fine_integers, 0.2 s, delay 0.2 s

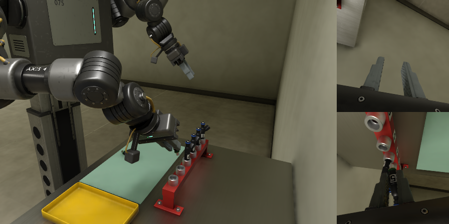R 642 -114 130, 15 67 -73, -93 -17 -34, 14. L 496 235 247, 52 33 -79, -43 90 9, 31. Camera 933 -579 438, -52 78 -36, 83 56 2
64185,-11424,12993,-19495,14342,3931,1432,49589,23526,24679,-5190,24556,2993,3136

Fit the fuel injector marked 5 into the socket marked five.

66187,-12867,12617,-17009,17431,5527,29,49575,23516,24686,-5190,24555,2994,3136
